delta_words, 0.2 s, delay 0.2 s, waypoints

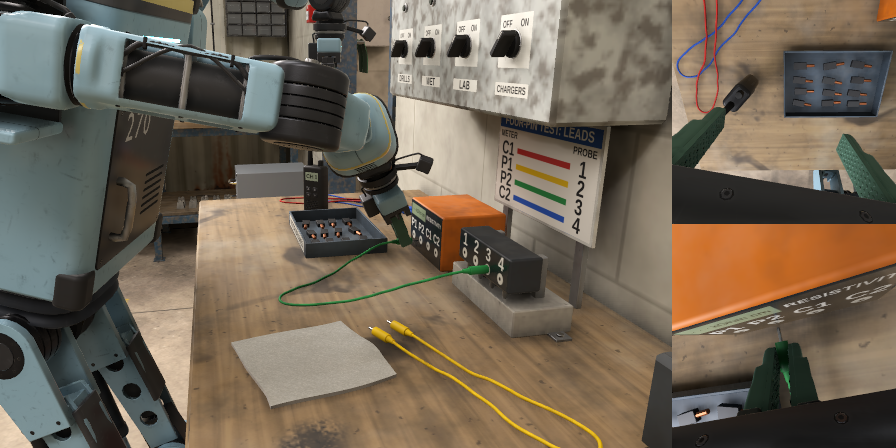R 126 324 1019, 37 89 27, 20 20 -96, 11. L -13 83 1262, 0 100 0, -3 0 -100, 110. Base. Camera 363, 0 28 96, 100 0 0

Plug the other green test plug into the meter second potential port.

R right 14 away 4 ccw 1 close 11 L down 1 B499500500
